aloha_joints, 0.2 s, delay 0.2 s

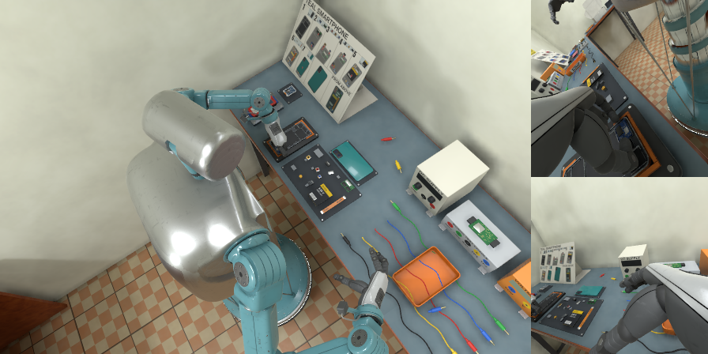R joints -29 29 56 132 105 -82 15, 268 -325 226, 0 82 -57, 100 0 0, 96, tips 15 -12 123, 21 106 124, 4 106 125. L joints 19 53 -35 109 83 -67 -63, 343 221 10, 0 -1 -100, 2 100 -1, 18, tips 17 -23 107, 17 -70 108, 6 -43 66. Torso joints 330. Base. Camera 98 -472 1224, 10 46 -88, 84 -52 -17
[0.327, 0.929, -0.612, 1.908, 1.444, -1.162, -1.098, 0.19, 0.017, -0.023, 0.107, 0.017, -0.070, 0.108, 0.006, -0.043, 0.066, -0.515, 0.502, 0.979, 2.297, 1.840, -1.423, 0.265, 1.00, 0.015, -0.012, 0.123, 0.021, 0.106, 0.124, 0.004, 0.106, 0.125, 0.330, 0.000, 0.000, 0.000]

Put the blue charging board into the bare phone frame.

[0.339, 0.947, -0.600, 1.945, 1.455, -1.180, -1.065, 0.21, 0.017, -0.022, 0.107, 0.017, -0.071, 0.109, 0.006, -0.043, 0.069, -0.515, 0.502, 0.979, 2.297, 1.840, -1.423, 0.265, 1.00, 0.015, -0.012, 0.123, 0.021, 0.106, 0.124, 0.004, 0.106, 0.125, 0.330, 0.000, 0.000, 0.000]
